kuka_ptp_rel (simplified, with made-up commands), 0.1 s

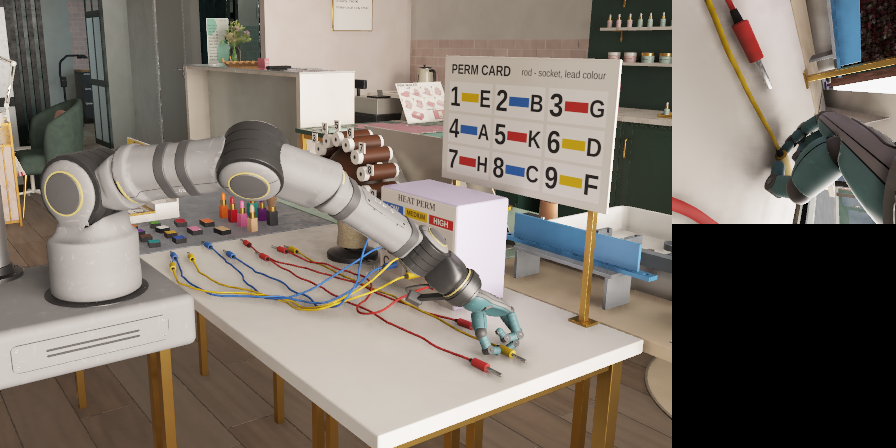R joints -127 -74 -138 70 -113 26 42, 601 -321 1, -1 -47 -88, 100 -8 3, 4, tips 15 27 91, 15 51 92, 6 36 63. Torso joints 579. Base. Camera -204 -1055 486, 53 81 -25, 83 -55 0

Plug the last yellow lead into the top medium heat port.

PTP_REL {A1 0.13, A2 -0.10, A3 0.24, A4 0.02, A5 -0.13, A6 0.13, A7 -0.10}
GRIP(0.0)
SET_thumb({thumb_x 0.0, thumb_y 2.7, thumb_z -1.6})
SET_index({index_x 0.2, index_y -2.7, index_z -2.9})
